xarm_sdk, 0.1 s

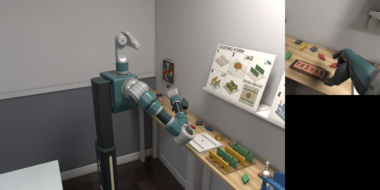R 485 -26 169, 10 46 -88, 99 -16 3, 54, tips 15 0 124, 15 94 126, 6 44 74, -10 40 66, -22 40 59. Base. Camera -573 -1225 882, 49 79 -36, 84 -54 -2
arm.set_servo_cartesian([484.8, -25.9, 169.1, 178.4, -28.1, 81.5])
arm.set_gripper_position(477)
arm.move_thumb(15.1, 0.0, 124.3)
arm.move_index(15.0, 93.9, 125.5)
arm.move_middle(6.2, 44.0, 74.1)
arm.move_ring(-10.1, 39.9, 65.8)
arm.move_little(-21.8, 39.5, 59.0)
base.move(0.0, 0.0, 0.0)

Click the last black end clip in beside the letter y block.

finish()
